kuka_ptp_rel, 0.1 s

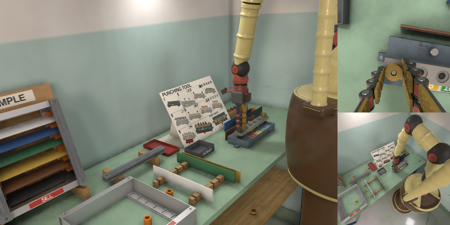R joints -16 21 47 100 1 11 162, 440 123 921, -1 0 -100, 54 -84 -1, 30. Torso joints 416. Base. Camera -640 997 1483, 86 -40 -33, -44 -89 -7

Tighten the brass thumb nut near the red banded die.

PTP_REL {A1 0.02, A2 -0.01, A3 0.01, A4 0.01, A5 0.07, A6 -0.02, A7 0.01}
GRIP(40.2)
